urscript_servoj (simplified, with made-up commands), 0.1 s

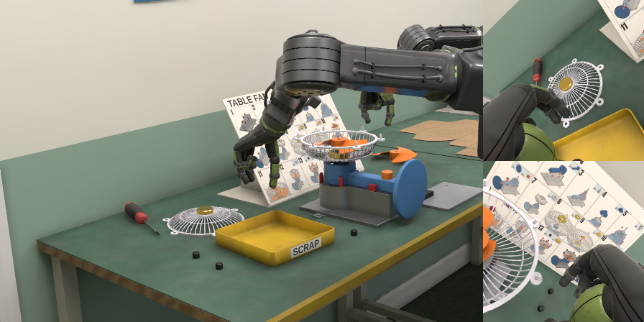R joints 91 43 -86 117 57 -85 76, 492 -132 202, -1 0 -100, 100 -3 -1, 29, tips 15 14 124, 16 72 125, 6 44 73, -10 40 65, -21 39 59. L joints 109 58 -123 108 59 -50 66, 529 273 136, 0 -1 -100, -100 -1 0, 54, tips 15 -12 124, 24 -81 125, 6 -81 125, -10 -41 66, -21 -39 59. Torso joints 416. Base. Camera -455 1348 557, 67 -70 -25, -73 -68 -5
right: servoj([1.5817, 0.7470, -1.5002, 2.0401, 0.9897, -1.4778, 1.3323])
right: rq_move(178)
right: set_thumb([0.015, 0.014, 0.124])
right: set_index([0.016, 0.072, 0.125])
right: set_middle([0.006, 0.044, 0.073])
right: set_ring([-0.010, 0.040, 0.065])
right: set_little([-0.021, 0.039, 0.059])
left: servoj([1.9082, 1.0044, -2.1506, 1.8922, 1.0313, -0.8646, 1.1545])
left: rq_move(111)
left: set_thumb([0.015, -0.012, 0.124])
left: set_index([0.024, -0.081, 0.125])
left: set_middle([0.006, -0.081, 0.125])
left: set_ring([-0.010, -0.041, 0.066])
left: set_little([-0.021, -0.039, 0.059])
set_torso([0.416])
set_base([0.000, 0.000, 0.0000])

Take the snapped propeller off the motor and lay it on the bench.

right: servoj([1.6660, 0.5120, -1.4885, 1.8826, 1.0431, -1.7120, 1.5949])
right: rq_move(154)
right: set_thumb([0.015, 0.011, 0.124])
right: set_index([0.015, 0.083, 0.125])
right: set_middle([0.006, 0.043, 0.074])
right: set_ring([-0.011, 0.040, 0.066])
left: servoj([1.9189, 1.0076, -2.1484, 1.8959, 1.0436, -0.8714, 1.1457])
left: set_index([0.024, -0.082, 0.125])
left: set_ring([-0.010, -0.041, 0.065])
set_torso([0.411])
